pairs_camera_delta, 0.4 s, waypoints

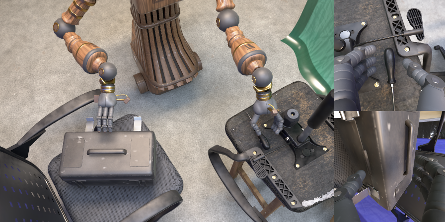R -254 63 1471, -3 98 20, -4 20 -98, 93, tips 0 -56 145, 23 54 147, 0 54 147, -23 54 147. L 411 78 1408, 20 89 41, -97 22 -1, 50, tips 0 34 145, 23 -33 147, 0 -33 147, -23 -33 147. Camera 2043, -5 -45 -89

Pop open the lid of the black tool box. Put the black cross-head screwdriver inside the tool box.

R: position x=+4 y=+23 z=+19 rotation rx=-0.1 ry=-0.4 rz=+0.2 grip=+1 thumb thumb_x=+0 thumb_y=+0 thumb_z=+0 index index_x=+0 index_y=+0 index_z=+0 middle middle_x=+0 middle_y=+0 middle_z=+0 ring ring_x=+0 ring_y=+0 ring_z=+0 | L: position x=+3 y=+17 z=+26 rotation rx=-0.5 ry=+0.5 rz=-1.4 grip=+1 thumb thumb_x=+0 thumb_y=+0 thumb_z=+0 index index_x=+0 index_y=+0 index_z=+0 middle middle_x=+0 middle_y=+0 middle_z=+0 ring ring_x=+0 ring_y=+0 ring_z=+0
